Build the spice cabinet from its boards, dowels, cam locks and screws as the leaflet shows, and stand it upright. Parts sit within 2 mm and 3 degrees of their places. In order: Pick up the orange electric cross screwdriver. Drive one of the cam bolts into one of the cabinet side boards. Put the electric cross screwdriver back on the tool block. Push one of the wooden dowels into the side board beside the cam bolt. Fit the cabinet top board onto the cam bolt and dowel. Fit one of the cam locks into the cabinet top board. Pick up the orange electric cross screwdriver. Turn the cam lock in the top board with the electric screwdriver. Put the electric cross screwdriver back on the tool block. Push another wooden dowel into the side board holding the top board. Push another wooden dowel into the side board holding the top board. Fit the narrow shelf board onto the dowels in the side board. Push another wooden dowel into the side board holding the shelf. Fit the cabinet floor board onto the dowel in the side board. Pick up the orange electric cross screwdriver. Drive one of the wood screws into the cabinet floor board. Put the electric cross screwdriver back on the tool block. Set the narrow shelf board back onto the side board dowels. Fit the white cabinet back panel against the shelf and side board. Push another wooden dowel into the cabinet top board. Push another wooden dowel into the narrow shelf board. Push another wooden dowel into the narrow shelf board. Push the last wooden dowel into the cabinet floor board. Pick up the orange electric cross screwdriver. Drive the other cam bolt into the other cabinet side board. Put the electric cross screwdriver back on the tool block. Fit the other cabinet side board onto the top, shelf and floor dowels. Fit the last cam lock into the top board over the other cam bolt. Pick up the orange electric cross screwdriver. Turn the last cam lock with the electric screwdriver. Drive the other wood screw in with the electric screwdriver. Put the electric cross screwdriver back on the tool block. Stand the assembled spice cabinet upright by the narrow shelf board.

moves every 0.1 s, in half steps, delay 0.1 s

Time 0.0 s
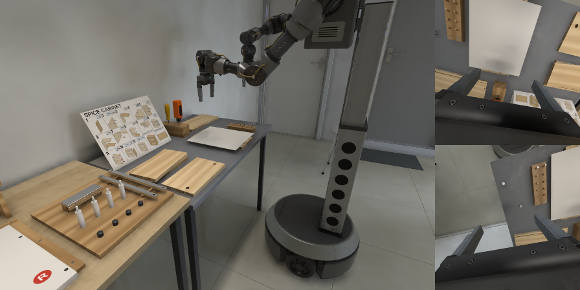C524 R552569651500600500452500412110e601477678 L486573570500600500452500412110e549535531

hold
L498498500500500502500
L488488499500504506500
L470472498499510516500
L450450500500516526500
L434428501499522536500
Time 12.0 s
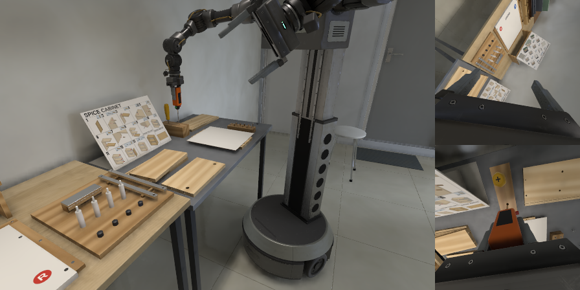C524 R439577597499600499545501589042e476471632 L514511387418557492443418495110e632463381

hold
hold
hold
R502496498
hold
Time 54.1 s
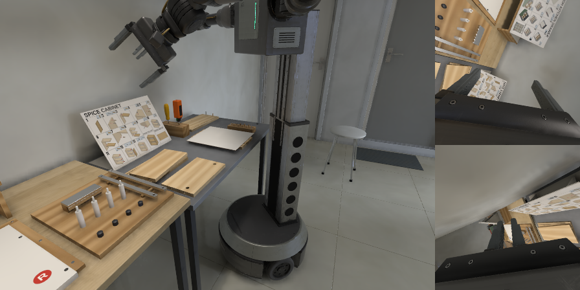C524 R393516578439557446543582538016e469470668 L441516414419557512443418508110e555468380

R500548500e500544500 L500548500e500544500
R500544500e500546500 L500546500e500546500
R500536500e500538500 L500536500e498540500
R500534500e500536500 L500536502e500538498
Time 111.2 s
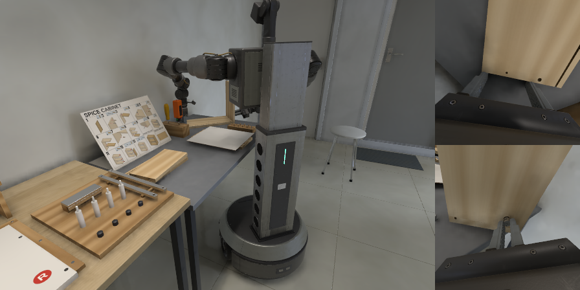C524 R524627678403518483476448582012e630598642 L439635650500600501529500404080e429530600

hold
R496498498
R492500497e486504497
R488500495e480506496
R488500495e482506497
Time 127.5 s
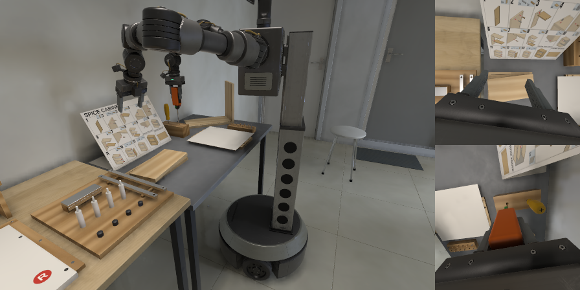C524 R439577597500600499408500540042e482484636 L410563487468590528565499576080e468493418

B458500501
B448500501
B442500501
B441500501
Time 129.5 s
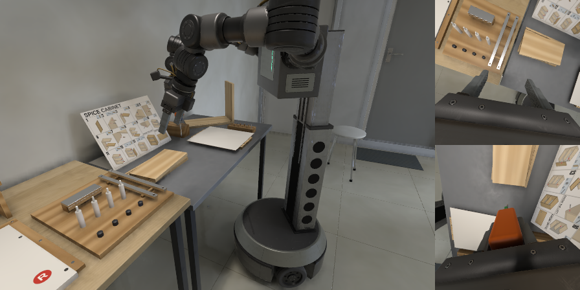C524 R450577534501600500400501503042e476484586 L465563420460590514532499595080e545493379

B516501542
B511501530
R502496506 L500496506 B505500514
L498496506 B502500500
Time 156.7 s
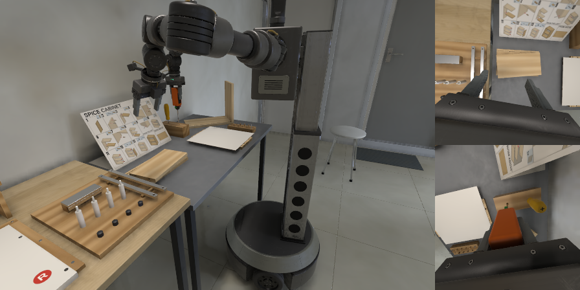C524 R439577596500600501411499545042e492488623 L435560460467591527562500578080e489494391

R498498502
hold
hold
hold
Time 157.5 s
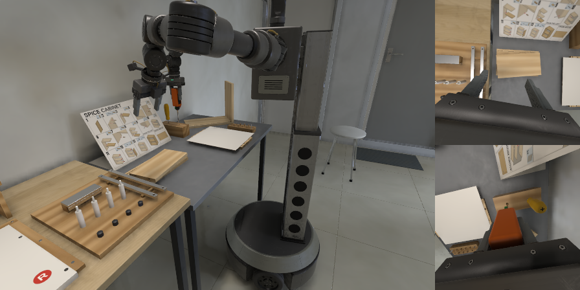C524 R439579597501600500411500545042e491489623 L435560461467591526562500578080e489494391

R500542500
R502552500
R502556500
R502552500
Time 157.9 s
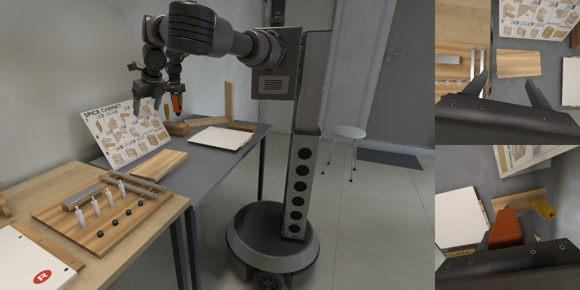C524 R439590597501600501411500545042e490495623 L435560461467591526562500578080e489494391

R502540500
R502520500
R502506500
hold
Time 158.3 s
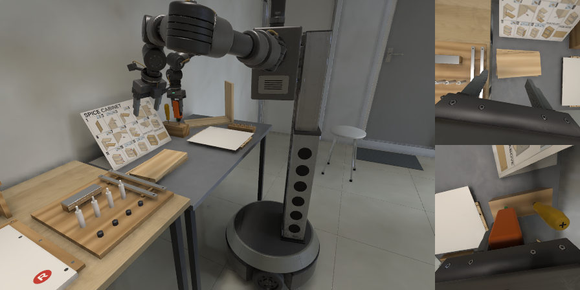C524 R439597597500600501411500545042e489501622 L435560461467591526562500578080e489494391

hold
R502500500500500498528
hold
hold
hold
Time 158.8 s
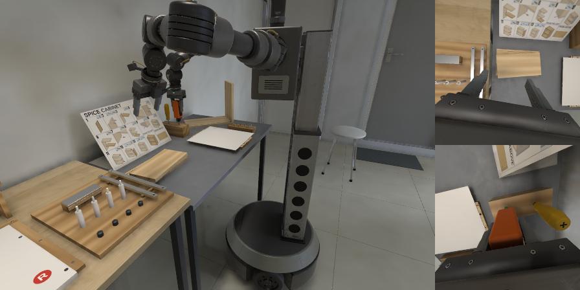C524 R439597597501600501411500545054e489501622 L435560461467591526562500578080e489494391

hold
hold
R500494500
R500466500
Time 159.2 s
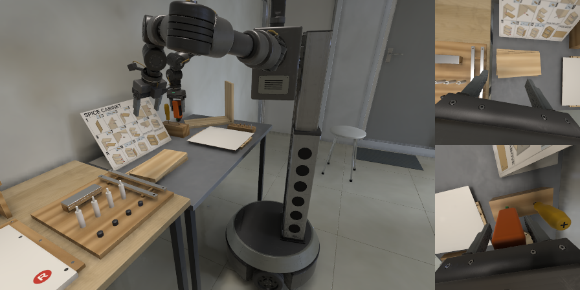C524 R439597597501600501411501545070e489501622 L435560461467591526562500578080e489494391

R500436500
R500420500
R502420502
R500420500
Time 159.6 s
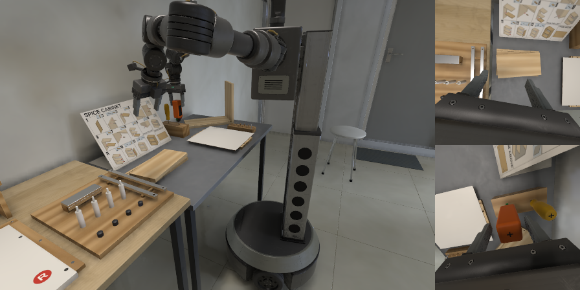C524 R439586597501600501411501545070e490494623 L435560461467591526562500578080e489494391

R504426494500504502460
R524450468503524510460
R549476438503546518460e516478523
R562492423500558524473e511476509
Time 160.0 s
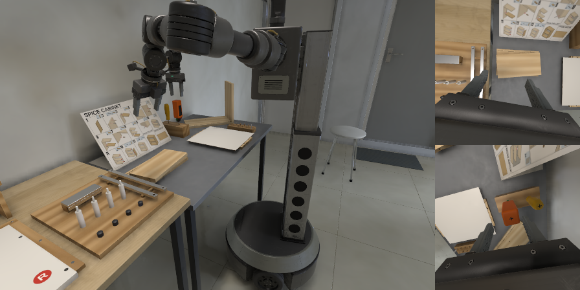C524 R441572594498600501414497551055e493485624 L435560461467591526562500578080e489494391

R562500421498562526500e504480496
R555518430494562527500e493504486
R542542443492562525500e482530479
R522572466488560525500e476556478
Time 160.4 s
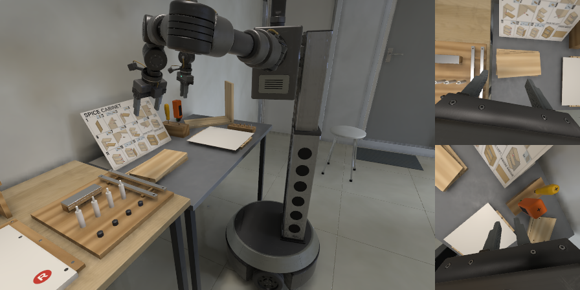C524 R453572579481598505445485582028e494482625 L435559461467591526562500578080e489494391

R505592488486560527500
R500604498484558527500
R498606500482558529500
R498604498480556530500
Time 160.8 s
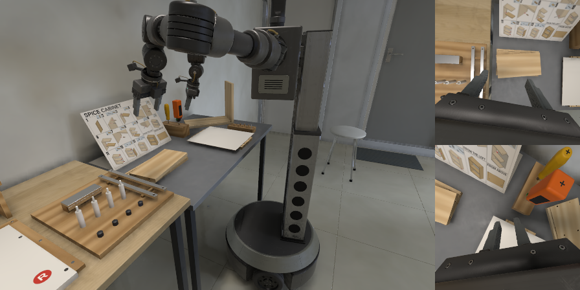C524 R456590574465593508487487598028e489496621 L435560461467591526562500578080e489494391

R500596498480552528500
R500562500487534519500
hold
hold
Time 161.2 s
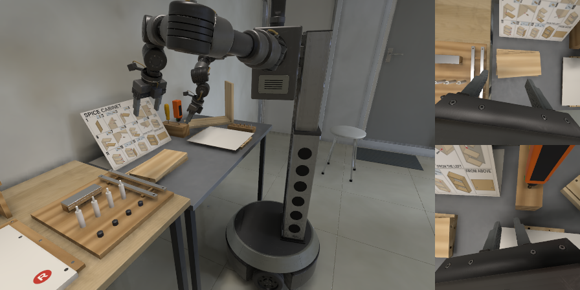C524 R456608574452587511522500597028e487515618 L435560461467591526562500578080e489494391

hold
hold
B495500500
B488500499
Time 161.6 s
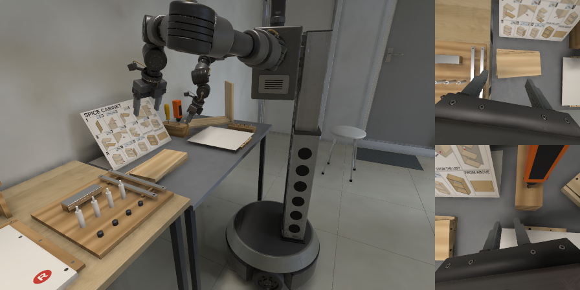C524 R456608574451587511523500597028e487515618 L435560461467591526562500578080e489494391

B478500498
B470500497
B461500496
B453500496
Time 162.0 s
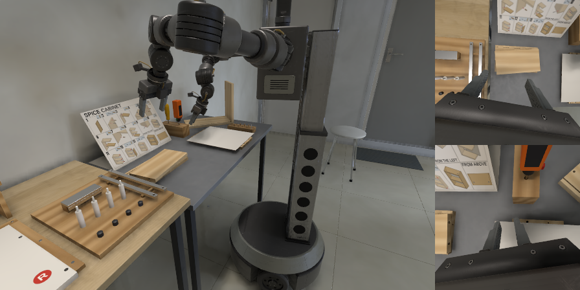C524 R463609573452587512524500597028e495515616 L442560460467591527563500578080e497494389

B446500495
B441500494
B435500493
B432500493
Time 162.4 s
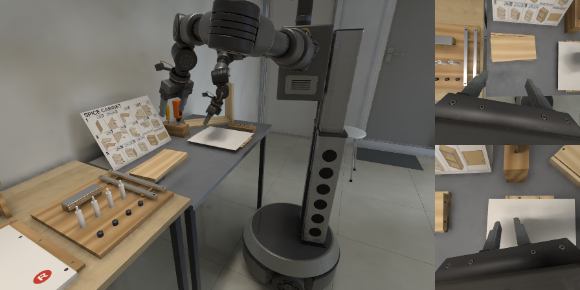C524 R485609569452587512525500597028e518515612 L463560456468591527564500577080e516494385

B430501493
B428501492
B429501494
B430500495
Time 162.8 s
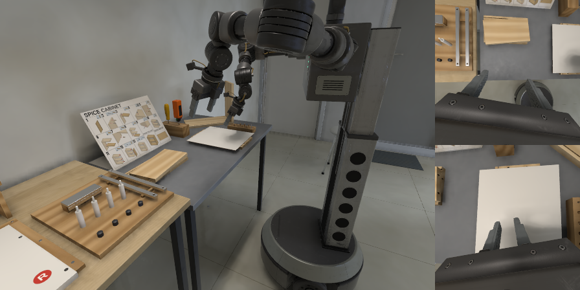C524 R516608564452587513527500596028e549515606 L490560452468591528566500575080e542494379

B432500494
B434500494
B439501493
B446500494
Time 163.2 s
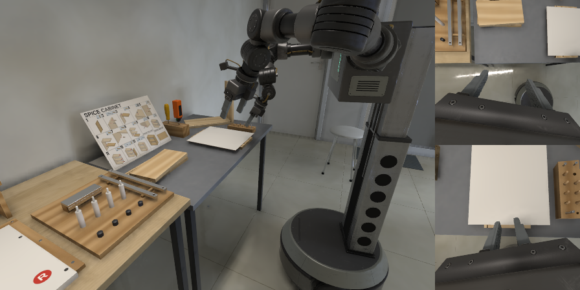C524 R544608557452587514529500596028e578515599 L517560446469591528567500574080e567494373

B453500496
B460500497
B467500496
B476500498
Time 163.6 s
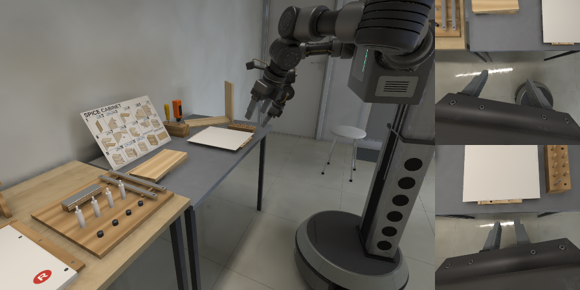C524 R565608553452587515530500595028e599515595 L536559442469591529568500573080e585494368

B486500499
hold
hold
hold
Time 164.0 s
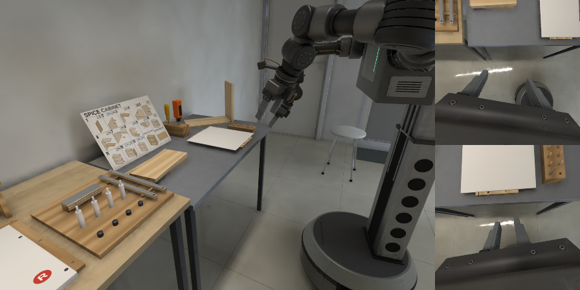C524 R572608551452587515531500595028e607515593 L543559440469590529568500573080e591494366

hold
hold
hold
hold
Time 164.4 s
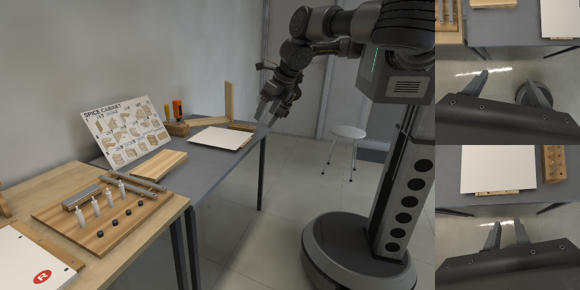C524 R572608552453587515531500595028e606515593 L542560440469591529568500573080e591494366

hold
hold
R502504500 L502504500
R502510500e500510500 L502510500e500510500
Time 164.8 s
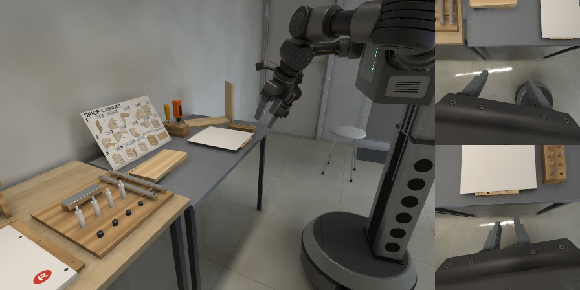C524 R572608552453587515531500595028e606515593 L542560440469591529568500573080e591494366

R500518500e500518500 L500518500e500520500
R498526500e500526500 L498524500e500528500
R498532500e500532500 L498532500e500532500
R500538500e500538500 L500538500e500536500
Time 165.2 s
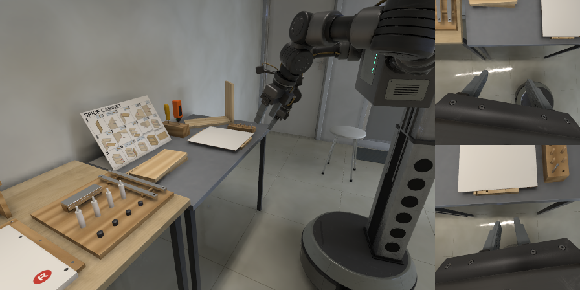C524 R572612552453587515531500595028e606518593 L542563440469591529568500573080e591498366

R502544500e500544500 L502544500e500542500
R502552500e500550500 L502550502e500546500
R500548500e500548500 L500548502e500546500
R498548500e500548500 L500548500e500548500
